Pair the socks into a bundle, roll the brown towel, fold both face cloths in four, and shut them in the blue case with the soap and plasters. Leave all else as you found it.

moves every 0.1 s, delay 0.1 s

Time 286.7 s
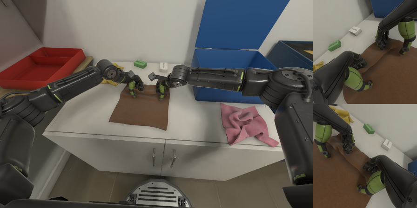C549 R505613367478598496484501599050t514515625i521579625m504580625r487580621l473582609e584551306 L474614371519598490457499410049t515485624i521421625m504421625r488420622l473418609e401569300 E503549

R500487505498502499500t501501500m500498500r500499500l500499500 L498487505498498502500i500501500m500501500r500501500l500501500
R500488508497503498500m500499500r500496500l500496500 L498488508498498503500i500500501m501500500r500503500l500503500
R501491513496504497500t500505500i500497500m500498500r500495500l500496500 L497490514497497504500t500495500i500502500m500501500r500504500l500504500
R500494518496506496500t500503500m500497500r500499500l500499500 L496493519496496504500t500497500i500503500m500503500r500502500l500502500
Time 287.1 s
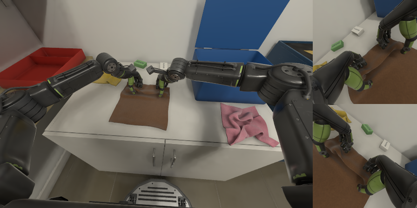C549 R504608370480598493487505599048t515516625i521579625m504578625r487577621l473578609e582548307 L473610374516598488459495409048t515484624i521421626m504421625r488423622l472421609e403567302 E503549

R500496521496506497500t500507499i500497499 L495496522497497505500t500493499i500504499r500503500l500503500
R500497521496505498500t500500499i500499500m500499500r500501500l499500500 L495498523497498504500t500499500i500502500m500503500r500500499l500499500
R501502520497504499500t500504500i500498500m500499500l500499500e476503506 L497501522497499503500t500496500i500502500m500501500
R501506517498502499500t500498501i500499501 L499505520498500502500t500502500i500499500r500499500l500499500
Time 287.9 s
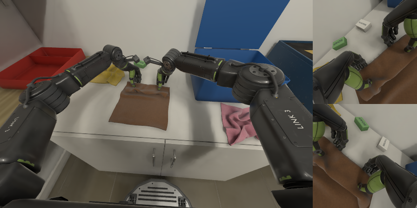C549 R504612383483597485497514599040t515519625i521574625m504575625r487576621l473577609e566551310 L470613389510598480464485408040t515481624i521426625m504425625r488425622l472423609e418564310 E503549

L500503499i500499500
hold
R501499499500500500500
L501499499
R500499499
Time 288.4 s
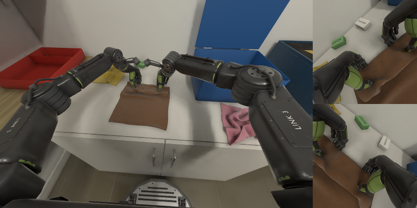C549 R504614384483598486497514599040t515519624i521574625m504575625r487576621l473577609e566552310 L470615389510598481464486408040t515481624i521425625m504426625r488425622l472423609e418566310 E503549

hold
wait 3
R500500498 L501500498
R500502498 L501501498
L500502498
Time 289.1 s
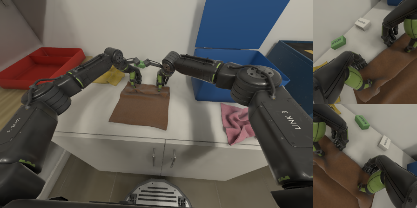C549 R504614383483598486497514599040t515519624i521574625m504575625r487576621l473577609e566552310 L470615389510598481464486408040t515481624i521425625m504426625r488425622l472423609e418566310 E503549

R500502499 L500502499
R500502499 L501502498
R500503498 L501502498
L501502498
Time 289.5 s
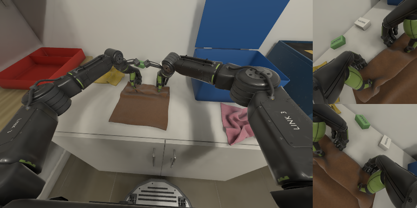C549 R504615384483598486497514599040t515519624i521574625m504575625r487576621l473577609e566553311 L471616389510598481464486408040t515481624i521425625m504426625r488425622l472423609e418566310 E503549

Rt500504500i500499500m500499500r500494500l500494500 Lt500496500i500502500r500506500l500505500
Rt501512498i500494499m500497499 L501502498t501486498i500507499m500503500
R500503498t501520496i500490499m500495499r500495500 Lt502477494i499512498m500506499l500505500
Rt501519495i500490498m500494499r500497500l500498500 L500502498t502479494i499512498m500507499r500503500l500504500
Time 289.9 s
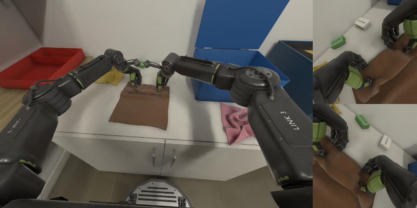C549 R504615384483598486497514599031t516525624i521570625m504573624r487570621l473572609e566553311 L471616389510598481464486408028t516472623i521430625m504428624r488430622l472427609e418567310 E503549

Rt500510498i500494499r500496500l500497500 L500502498t500491498i500506499r500504500l500504500
Rt500502500i500498500m500497500r500496500l500496500 Lt498518505i501492502m500496502r500496500l500497500
R501502499t499497502i500500501r500496500l500496500 Li501488503m500493503
R501499499t499496502m500499501r500497500l500497500 L500499499500500500500i500488502m500492503r500493500
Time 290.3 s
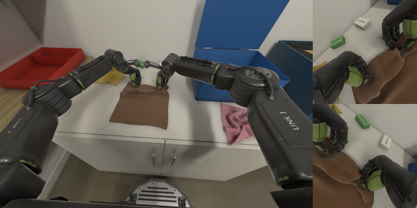C549 R504615384483598486497514599015t517536622i521564624m504568624r487566621l473568609e566553311 L471617389510598481464486408019t516468623i521434625m504433624r488430622l472428609e418567310 E503549

Rt499498501m500498500r500497500l500497500 Li500491501m499492502r500498500
Ri500499500r500497500 Lm499493502r500501500
Rt499501500i500498500m500497500l500498500 L501501499
hold
Rt499499500r500499500l500498500 Li500499500
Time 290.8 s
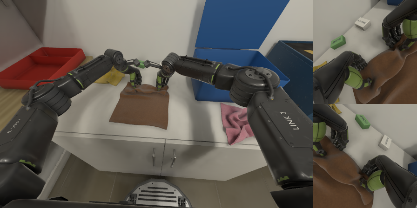C549 R504615384483598486497514599015t516534623i521563625m504566625r487562622l473564609e565553311 L471616389510598482464487408036t515478624i521425626m504428625r488428622l472426609e418567310 E503549

R500500499501500500500t499503500i500498500m500498500r500498500 L501501499500500500500t500495500i500505500m500503501r500505500l500505500
R501498501503500500500t501514496i500492498m500495499 L501499501502500500500i500506500m500504500
R502495503505499499500t502525489i499486495m500491497l499499500 L501496502504499499500t500495500i500506500m500505500r500505500l500505500
R503492505508499498500t503527487i499484494m500490497r500498500l499498500 L500494505507499499500t500496500i500507500m500505500r500505500l500505500
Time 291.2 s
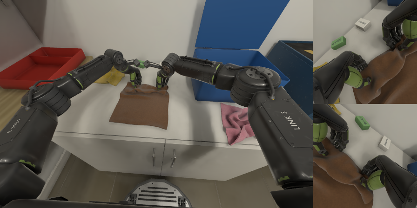C549 R504615384483598488497511599007t517539622i521560624m504563625r487560622l473562609e566553311 L471616390511598484464489407028t515474624i521429626m504432625r488432622l472431609e418567310 E503549

R503491508511499498500t502523488r500497500l500497500 L500491508510499498500t500496500i500507500m500505500r500505500l500505500
R503491511512499498500t503523489 L501491511512499498500t500496500i500507500m500505500r500505500l501505500
R503492513513499498500t503524488i499483494m501493497r500498500l500498500 L503492513513499498500t500496500i500507500m500505500r500505500l501505500
R503494513513499498500m501492497r500498500l500498500 L503494512514499498500t500496500i500507500m500505500r500505500l500505500
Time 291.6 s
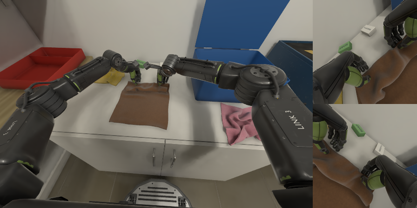C549 R505612389487599504496496600003t516542621i521561625m504560624r487558622l473560609e568551310 L471613395513599499465504406016t515469624i521438626m504438625r488438622l472437609e415568309 E503549

R502496511513499499500t503524488i500481493r500498500l500498500 L502496510514499498500t500496500i500507499m500505500r500505500l500505500
R501498506514499499500m500491497e504500499 L501498505514499498500t500495500i500507499m500505500r500505500l500505500
R501500501514499498500r500498500l500498500 L502498502513499498500t500495500i500506500m500505500r500505500l500505500
R501499499513500498500t502524488m500490496 L501500499513500498500t500495500i500504500m500506500r500505500l500505500
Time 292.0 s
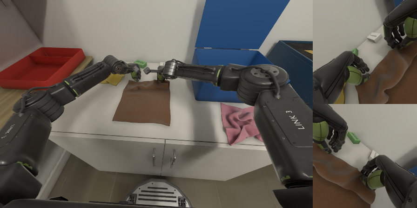C549 R506611394489597524494476597002t517543621i522561625m504560625r487556622l473557609e569551310 L472612399516597519467524409003t515464625i521446625m504444626r488445622l472443609e412571306 E503549

R501500499513500499500i498480492 L501500499513500498500t500495500r500504500
R501500499512500499500t502524487 L501500498512500498500t500499499i500502499m500501499
R500499499510500499500t502524487m501489495r500499500l500499500 L502499498510500498500t501485495i499509497m500504498
R500499498508500499500i497480492 L501499498508500499500t503473487i498515493m501507496
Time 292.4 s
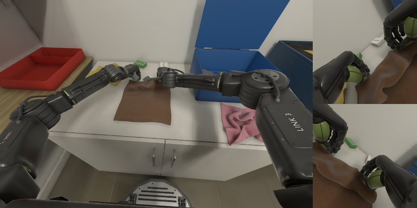C549 R506611395492591541493459591002t518544621i523561626m504560626r487554622l473556609e572554309 L472612400519591536468541414000t515460624i521449626m504449625r488449622l472447609e408576303 E503549

R500499498505499499500 L500499499506500499500t504473487i498516493m501507497
Lt503483493i501512495m500504498
R501499499501500500500t502524487 Lt502493497i502507497m500501499
Lt500502500i498502499m499499500
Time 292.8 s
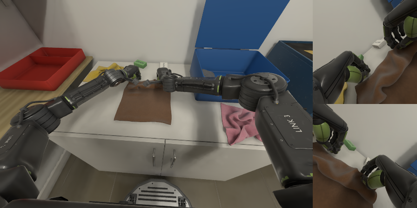C549 R506611395493588546492453588002t518544621i522561626m505560625r487554622l473555609e573557309 L472612400520588542468547417000t515455623i523449626m504450624r488449622l472447609e407580300 E503549

Li499502499
L501498499
L500497499497498501500t500501500i500500499m500499501r500498500l500498500
L500496498494497501500t500505501i500495501m500495501r500494500l500494500
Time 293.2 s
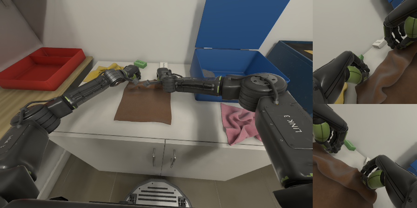C549 R506611395493588547492453588002t518544621i522561626m505560625r487554622l473555609e573557309 L472612400520589542468546417000t514458623i521448626m503449624r488449622l472447609e407580300 E503549

L501495498491497501500t500507501i501492501m501493501r500493500e504485508
L500495497488496501500t500509500i500491500m501491500r500492500l499492500
L500494497486496502500t500506500m500494500r500494500l500494500
L500495497485497502500t501506500i499495500m500494500r500494500l500493500
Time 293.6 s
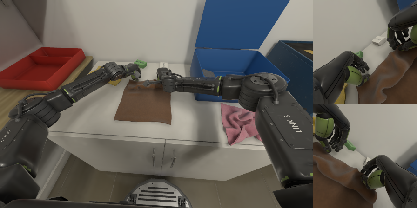C549 R506611395493588547492453588002t518544621i522561626m505560625r487554622l473555609e573557309 L471611399516594529473532409010t514466624i522440626m504441625r488441622l472439609e408574303 E503549

L500496497485498501500i500496500m500495500r500495500l501495500
L499498496485499501500t501506501i500494500m500493500r500493500l500493500
L500499496484500501500l500495500
L500499497484500501500t500506500i500495500m500495500r500495500l500495500
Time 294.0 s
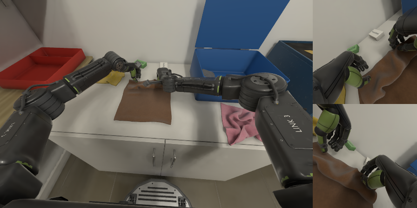C549 R506611395493588547492453588002t518544621i522561626m505560625r487554622l473555609e573557309 L471611397514599507475510404023t515472624i522434626m504434625r488433622l472431609e413569307 E503549

L501500497487501501500
L501501497490500501500
L500505497493500501500l500499500
L500507498496500501500
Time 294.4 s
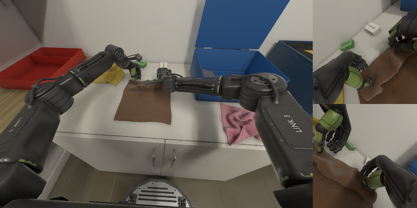C549 R506611395493588547492453588002t518544621i522561626m505560625r487554622l473555609e573557309 L471611395513598489474492404032t515477624i522430626m504430625r488430622l472428609e420566311 E503549

L500508498
L501507498
L500503499500500500500
hold
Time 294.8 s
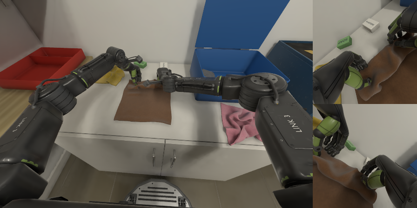C549 R506611395493588547492453588002t518544621i522561626m505560625r487554622l473555609e573557309 L471615395512598486474490404032t515477624i522430626m504430625r488430622l472427609e422567311 E503549

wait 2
L501500498
L501501498
L501501499
L501501499
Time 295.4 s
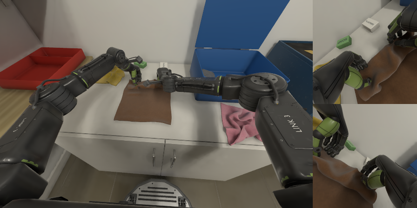C549 R506611395493588547492453588002t518544621i522561626m505560625r487554622l473555609e573557309 L471615395513598486474490404032t515477624i522430626m504430625r488430622l472427609e422567311 E503549

L501502498
L501502498
hold
L501502498t500499500i499502500r500501500l500501500
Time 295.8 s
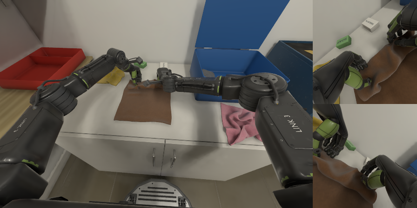C549 R506611395493588547492453588002t518544621i522561626m505560625r487554622l473555609e573557309 L471616395513598487474490404031t515477624i521430625m504430625r488430622l472427609e422568311 E503549

Lt500496499i499503499r500506500l500506500
Lt501489498i500506499m500502500
Lt501483496i500509498m500504499l500505500
L500502498
Lt501493499m500503500r500503500l500503500
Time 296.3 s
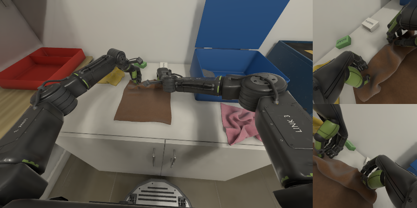C549 R506611395493588547492453588002t518544621i522561626m505560625r487554622l473555609e573557309 L471616395513598487474490404013t516464621i521438624m504434624r488435622l472433609e422568311 E503549

Lt500501501i500501500r500504500l500503500
L500502498t500505502i500499501l500503500
Lt499506502m500500501r500503500l500503500
Lt499505502
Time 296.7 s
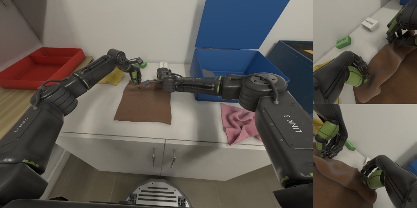C549 R506611395493588547492453588002t518544621i522561626m505560625r487554622l473555609e573557309 L471617395513598487474490404010t516463622i521440624m504437624r488439621l472437609e422568311 E503549

L500502498t499504501r500502500
Lt500503501i500498501r499500500
Lt500504501i500497501r500496500l500495500
Lr500495500
L500503498i500498501m500498502r500497501l501499500
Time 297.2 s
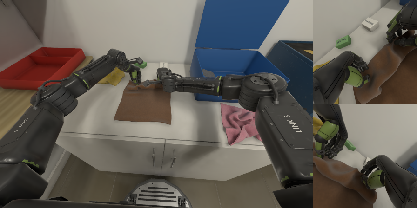C549 R506611395493588547492453588002t518544621i522561626m505560625r487554622l473555609e573557309 L471617395513598487474490404015t515468624i521439625m504438624r488439621l472436609e422568311 E503549

Lt500497500i501500500m500498501r500502501l501504500
Lt501489497i500505499m500501500r500503501
L500502498t502481494i500509497m500503499r500503500l500503500
Lm500503499r500502500l500502500
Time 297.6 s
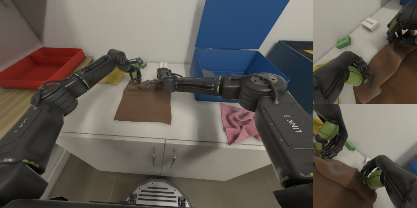C549 R506611395493588547492453588002t518544621i522561626m505560625r487554622l473555609e572557309 L471617395513598487474491404007t516462622i521441624m504438624r488440622l473439609e422568312 E503549

Lt502483493i499509497m500505499
L500502498i499508497r500501500l500502500
Lt502483491i499512495m500505499r500501500
Lt503483491i499514494m500504499r500502500l500502500
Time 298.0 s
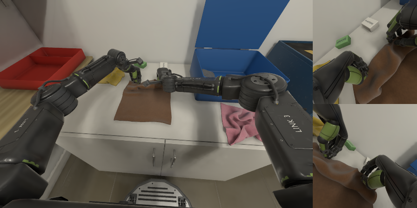C549 R506611395493588547492453588002t518544621i522561626m505560625r487554622l473555609e572557309 L471617395513598487474490404000t516451619i521444624m504443623r488443621l473441609e422568311 E503549

Lt503485492i499514495l500502500
L500502498t503488494i499513495r500502501l500502500
Lt500513506i501500502m500498503r499498501l500499500
Lt501504503i500501500m500497502r499500501l500501500
Lt502493498i500506497m500501500r500501500
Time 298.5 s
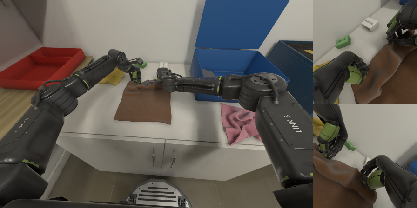C549 R506611395493588547492453588002t518544621i522561626m505560625r487554622l473555609e572557309 L471617395513598487474490404000t515452620i520444625m504445623r488446621l473443609e423568311 E503549

L499503498t502488496i500506497l500503500
Lt503481491i500511496m500504499
Lt504476487i499515494m500506498
Lt504477487
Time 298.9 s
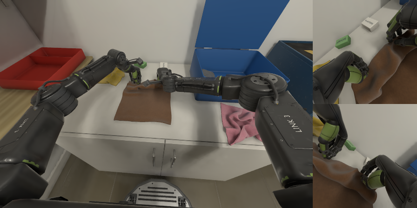C549 R506611395493588547492453588002t518544621i522561626m505560625r487554622l473555609e572557309 L471617395513598487474490404000t515452621i521444624m504446623r488447621l472445609e422568311 E503549

Li498516493r500501501
Lt505479488i499516493
hold
hold
